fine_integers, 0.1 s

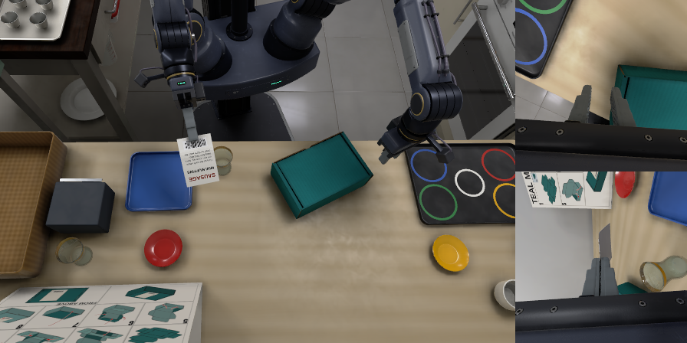R 424 -254 187, 90 -8 -42, -42 4 -91, 0. L 586 193 124, 1 0 -100, 16 -99 0, 26. Base. Camera 834 -274 875, -37 17 -91, 32 94 5
42427,-25411,18717,-14668,16015,-10225,19,58555,19340,12371,-31311,-2490,-80,2552,0,0,0

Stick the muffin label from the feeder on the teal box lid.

43832,-20800,18739,-14960,15635,-9972,0,58572,19344,12356,-31310,-2490,-69,2553,19,5,2
